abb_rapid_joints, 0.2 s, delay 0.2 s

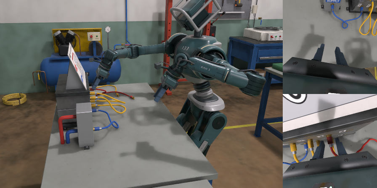R joints 81 19 -78 79 54 -80 59, 629 -70 1003, 51 1 -86, 0 -100 -1, 36. L joints 107 99 -91 138 87 -75 27, 362 336 1070, 50 -13 -86, -24 -97 0, 36. Torso joints 412. Base. Camera 688 1405 1517, -21 -91 -36, -97 23 1
T_ROB_R: MoveAbsJ [81.3,19.3,-77.7,78.6,54.2,-80.4,58.7], vmax, fine, tool0;
T_ROB_R: g_MoveTo 35.9;
T_ROB_L: MoveAbsJ [107.4,98.6,-91.0,138.2,86.8,-74.9,27.0], vmax, fine, tool0;
T_ROB_L: g_MoveTo 35.9;
Set_torso [412.0];
Set_base [0.0,0.0,0.0];

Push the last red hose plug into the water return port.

T_ROB_R: MoveAbsJ [84.9,24.7,-74.8,96.8,57.9,-92.0,67.5], vmax, fine, tool0;
T_ROB_L: MoveAbsJ [107.6,98.5,-90.8,138.1,87.1,-75.1,27.0], vmax, fine, tool0;
Set_torso [410.7];
